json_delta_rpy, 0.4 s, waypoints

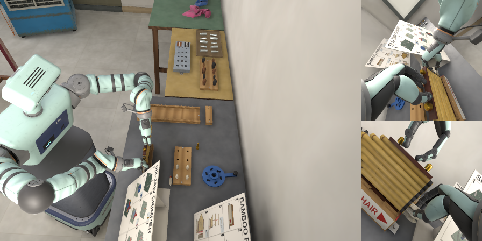R 541 43 88, 35 25 -90, 83 37 42, 5, tips 13 29 104, 18 47 105, 3 47 105. L 511 135 173, -4 4 -100, -64 77 5, 22, tips 13 -23 105, 18 -57 106, 3 -56 105. Base. Camera 837 -374 1063, -20 59 -78, 93 37 5

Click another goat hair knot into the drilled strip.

{"right": {"position": {"x": 1.4, "y": -2.0, "z": -0.7}, "rotation": {"roll": -0.2, "pitch": 0.0, "yaw": -0.2}, "grip": 0.13, "thumb": {"thumb_x": -0.2, "thumb_y": -3.3, "thumb_z": 0.4}, "index": {"index_x": 0.0, "index_y": 3.0, "index_z": 0.4}, "middle": {"middle_x": -0.3, "middle_y": 3.0, "middle_z": 0.2}}, "left": {"position": {"x": 0.6, "y": -1.5, "z": -7.8}, "rotation": {"roll": 1.0, "pitch": 0.5, "yaw": 0.4}, "grip": 0.35, "thumb": {"thumb_x": 0.1, "thumb_y": 0.8, "thumb_z": 0.0}, "index": {"index_x": 1.0, "index_y": -11.7, "index_z": 1.0}, "middle": {"middle_x": 0.0, "middle_y": 0.1, "middle_z": 0.0}}, "base": {"forward": 0.0, "left": -0.1, "turn_left": 0.0}}
